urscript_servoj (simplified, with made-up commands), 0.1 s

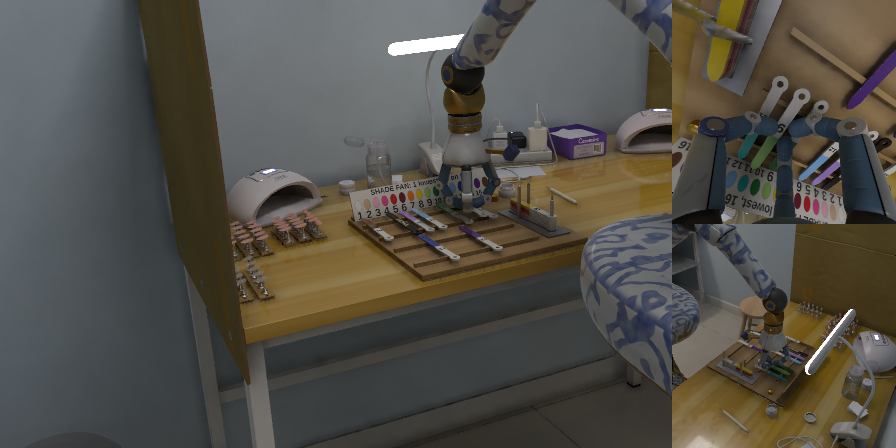R joints -17 47 -1 89 0 45 -79, 561 142 29, 0 -2 -100, -9 100 -2, 13, tips 0 -16 133, 12 8 132, -11 8 132. Torso joints 474. Base. Camera -647 690 477, 92 -22 -33, -26 -96 -8
servoj([-0.3028, 0.8206, -0.0251, 1.5472, -0.0006, 0.7830, -1.3786])
rq_move(231)
set_thumb([0.000, -0.016, 0.133])
set_index([0.012, 0.008, 0.132])
set_middle([-0.011, 0.008, 0.132])
set_torso([0.474])
set_base([0.000, 0.000, 0.0000])

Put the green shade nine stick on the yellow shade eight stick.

servoj([-0.3081, 0.7189, -0.0400, 1.6631, -0.0205, 0.7724, -1.3720])
rq_move(238)
set_thumb([0.000, -0.014, 0.132])
set_index([0.011, 0.007, 0.131])
set_middle([-0.010, 0.006, 0.131])
set_base([0.000, 0.000, -0.0001])
